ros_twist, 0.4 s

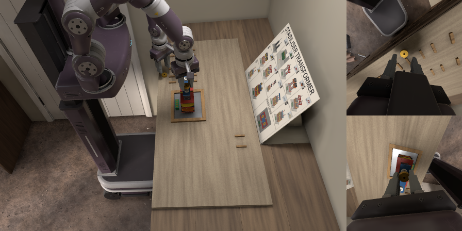R 385 -154 182, -1 1 -100, -92 -38 1, 27. L 277 76 74, 0 0 -100, 71 71 0, 40. Base. Camera 411 -958 1007, -7 62 -78, 100 1 -9

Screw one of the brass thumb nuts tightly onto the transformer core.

right_twist: {linear: {x: 0.000, y: -0.001, z: -0.024}, angular: {x: 0.00, y: 0.00, z: 0.00}}
right_gripper: {position: 0.000}
left_twist: {linear: {x: 0.000, y: 0.000, z: 0.000}, angular: {x: 0.00, y: 0.00, z: 0.00}}
left_gripper: {position: 0.040}
cmd_vel: {linear: {x: 0.000, y: 0.000}, angular: {z: 0.000}}
